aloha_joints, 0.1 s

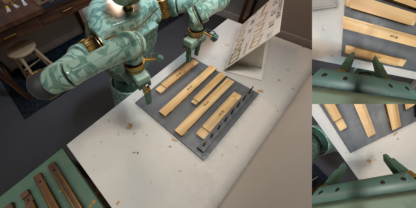R joints 140 51 -93 115 -108 126 -56, 472 -223 176, 0 -1 -100, 97 -22 1, 110. L joints 123 35 -82 118 -115 123 42, 459 122 117, -1 1 -100, 1 -100 -1, 54. Torso joints 133. Base. Camera 835 -448 688, -44 36 -82, 70 71 -7
[2.146, 0.619, -1.429, 2.052, -2.011, 2.150, 0.734, 0.49, 2.451, 0.891, -1.619, 2.001, -1.893, 2.200, -0.976, 1.00, 0.133, 0.000, 0.000, 0.000]

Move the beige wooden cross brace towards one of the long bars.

[2.072, 0.566, -1.381, 2.080, -2.080, 2.185, 1.228, 0.49, 2.368, 0.875, -1.588, 1.976, -1.942, 2.179, -0.555, 1.00, 0.133, 0.000, 0.000, 0.000]
